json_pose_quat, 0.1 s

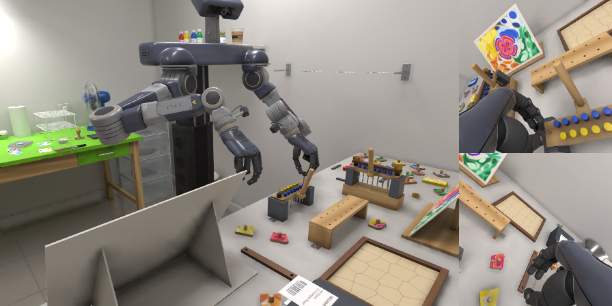R 438 -252 192, 0 0 -100, 100 0 0, 20, tips 15 30 124, 24 64 125, 6 65 126, -10 41 66, -21 39 60. L 439 61 125, 0 1 -100, -96 -27 0, 8, tips 15 -37 123, 23 -60 125, 6 -60 125, -10 -43 56, -22 -42 51. Base. Camera 958 -848 509, -67 68 -29, 71 70 -1
{"right": {"position": [0.438, -0.252, 0.192], "rotation": [0.002, -0.706, -0.708, -0.001], "gripper": 0.020, "thumb": [0.015, 0.030, 0.124], "index": [0.024, 0.064, 0.125], "middle": [0.006, 0.065, 0.126], "ring": [-0.010, 0.041, 0.066], "little": [-0.021, 0.039, 0.060]}, "left": {"position": [0.439, 0.061, 0.125], "rotation": [0.003, -0.797, 0.604, 0.001], "gripper": 0.008, "thumb": [0.015, -0.037, 0.123], "index": [0.023, -0.060, 0.125], "middle": [0.006, -0.060, 0.125], "ring": [-0.010, -0.043, 0.056], "little": [-0.022, -0.042, 0.051]}, "base": [0.000, 0.000, 0.000]}

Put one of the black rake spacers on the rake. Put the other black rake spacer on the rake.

{"right": {"index": [0.024, 0.063, 0.125], "ring": [-0.010, 0.041, 0.065], "little": [-0.021, 0.039, 0.059]}, "left": {"position": [0.439, 0.060, 0.120], "gripper": 0.000, "thumb": [0.016, -0.041, 0.122], "index": [0.023, -0.056, 0.124], "middle": [0.006, -0.058, 0.124], "ring": [-0.011, -0.043, 0.056], "little": [-0.021, -0.042, 0.051]}}
